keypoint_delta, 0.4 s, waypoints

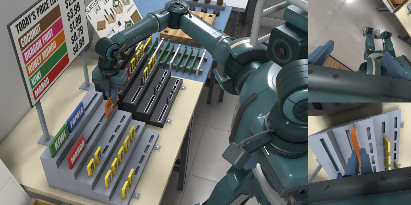R -139 837 949, 0 100 0, 95 0 -31, 7. L 182 482 327, 0 100 0, -21 0 98, 110. Base. Camera 1025, 1 67 74, 100 -1 0

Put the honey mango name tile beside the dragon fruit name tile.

R566513614507499499494499503 L500500500 B500500500
